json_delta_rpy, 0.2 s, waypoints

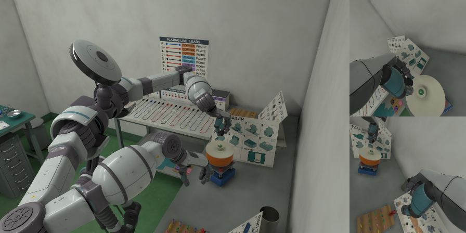R 547 -242 404, 0 0 -100, 87 50 0, 44, tips 21 26 153, 34 90 155, 9 91 155. L 631 246 326, 1 0 -100, -64 -77 -1, 24, tips 22 -35 153, 33 -80 154, 8 -79 155. Base. Camera 648 -963 1127, -20 84 -51, 98 21 -3

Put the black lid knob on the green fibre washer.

{"right": {"position": {"x": -0.2, "y": -0.1, "z": 0.4}, "rotation": {"roll": 0.2, "pitch": -0.2, "yaw": 0.0}, "grip": 0.38, "thumb": {"thumb_x": 0.1, "thumb_y": -0.2, "thumb_z": 0.0}, "index": {"index_x": 0.0, "index_y": 0.5, "index_z": 0.0}, "middle": {"middle_x": 0.0, "middle_y": 0.4, "middle_z": 0.0}}, "left": {"position": {"x": -3.0, "y": -17.0, "z": -27.0}, "rotation": {"roll": 0.0, "pitch": 0.7, "yaw": 1.0}, "grip": 0.08, "thumb": {"thumb_x": 1.2, "thumb_y": -16.6, "thumb_z": -4.2}, "index": {"index_x": -1.1, "index_y": 8.0, "index_z": -2.1}, "middle": {"middle_x": -0.3, "middle_y": 8.8, "middle_z": -3.2}}, "base": {"forward": 0.0, "left": -0.3, "turn_left": 0.0}}
